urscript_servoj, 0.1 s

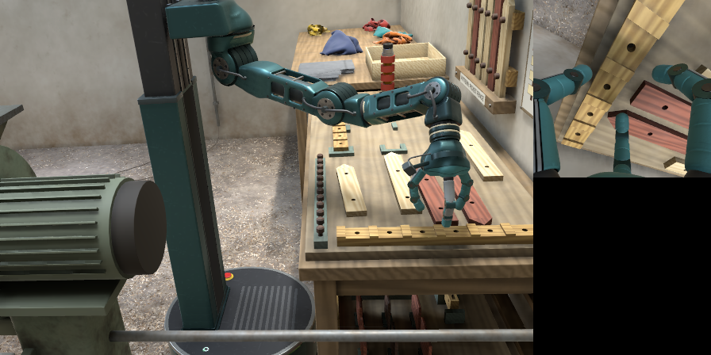R joints 35 72 37 -32 -84 -129, 570 -408 854, 0 0 -100, 0 100 0, 75, tips 0 -46 153, 40 23 152, -39 23 152. Torso joints 473. Base. Camera 347 -1400 1401, -13 90 -42, 99 11 -9
servoj([0.6054, 1.2548, 0.6434, -0.5537, -1.4683, -2.2436])
rq_move(125)
set_thumb([0.000, -0.046, 0.153])
set_index([0.040, 0.023, 0.152])
set_middle([-0.039, 0.023, 0.152])
set_torso([0.473])
set_base([0.000, 0.000, 0.0000])

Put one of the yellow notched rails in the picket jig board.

servoj([0.6096, 1.2172, 0.6984, -0.5546, -1.4850, -2.2489])
set_thumb([0.000, -0.046, 0.152])
set_base([0.000, 0.000, 0.0004])
